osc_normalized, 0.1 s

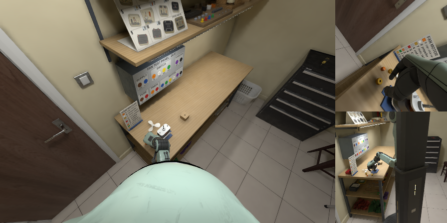R 490 143 74, 29 -16 -94, 47 88 0, 12, tips 20 34 148, 21 78 149, 8 52 89, -13 48 80. Base. Head 5 52. Camera 104 7 957, 61 5 -79, 9 -100 0

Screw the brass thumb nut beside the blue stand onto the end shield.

[-0.002, 0.001, -0.027, 0.000, -0.005, 0.001, 0.73, 0.000, 0.000, 0.000, 0.000, 0.000, 0.000, 0.000, 0.000, 0.000, 0.000, 0.000, 0.000, 0.000, 0.000, 0.000, 0.000, 0.000]
